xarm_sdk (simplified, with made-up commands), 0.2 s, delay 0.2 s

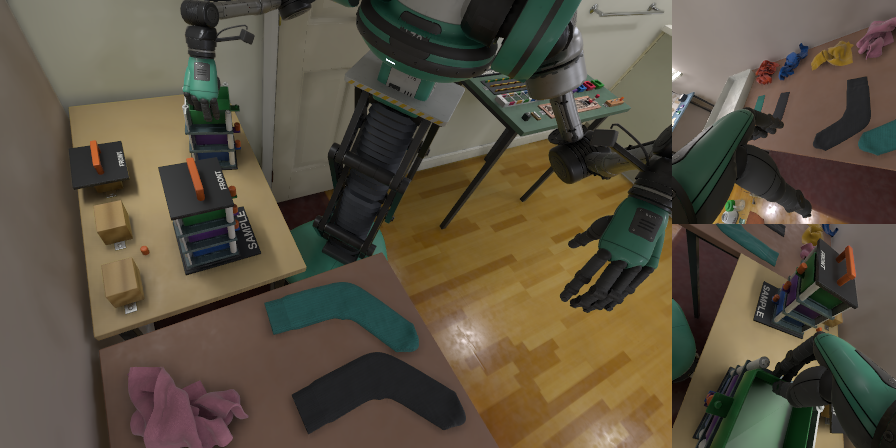R 265 -398 990, -14 -12 -98, 82 55 -18, 0, tips 15 40 125, 24 52 126, 7 54 125, -10 42 56, -22 42 51. L 380 430 1175, 0 0 -100, -100 0 0, 96, tips 15 12 123, 21 -106 124, 4 -106 126, -13 -107 122, -28 -104 102. Base. Camera 836 139 1599, -58 -14 -80, -45 87 18
right.set_servo_cartesian([265.1, -397.5, 989.7, -169.5, 1.0, 124.1])
right.set_gripper_position(0)
right.move_thumb(15.5, 40.4, 124.8)
right.move_index(24.4, 52.3, 125.8)
right.move_middle(6.6, 54.5, 124.9)
right.move_ring(-9.9, 42.5, 55.8)
right.move_little(-21.8, 42.1, 50.5)
left.set_servo_cartesian([380.0, 430.2, 1175.2, -179.9, 0.2, -90.0])
left.set_gripper_position(850)
left.move_thumb(15.0, 12.1, 123.0)
left.move_index(21.1, -105.7, 124.2)
left.move_middle(3.6, -106.4, 125.8)
left.move_ring(-12.5, -106.9, 121.6)
left.move_little(-28.1, -104.4, 102.2)
base.move(0.0, 0.0, 0.0)

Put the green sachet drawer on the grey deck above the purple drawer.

right.set_servo_cartesian([265.0, -398.6, 981.5, -169.5, 1.1, 124.1])
right.move_thumb(18.7, 59.4, 117.7)
right.move_index(21.5, 42.2, 121.9)
right.move_middle(5.9, 46.7, 121.0)
right.move_ring(-10.0, 42.7, 55.6)
right.move_little(-21.4, 42.1, 50.5)
left.set_servo_cartesian([380.0, 430.3, 1175.2, -179.9, 0.2, -90.0])
left.move_thumb(15.0, 12.0, 123.1)
left.move_middle(3.7, -106.0, 125.8)
